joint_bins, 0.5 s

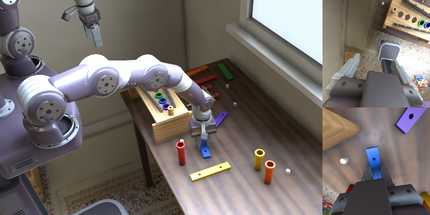R joints -3 89 10 46 0 35 -68, 545 -161 734, 0 0 -100, 94 -33 0, 27. L joints 22 8 23 115 0 34 -22, 343 313 1064, 0 0 -100, 0 -100 0, 94. Torso joints 790. Base. Camera 36 -942 1743, 31 69 -65, 87 -48 -10

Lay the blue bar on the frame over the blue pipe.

128 100 137 150 128 125 146 0 128 128 128 128 128 128 128 255 128 128 128 128
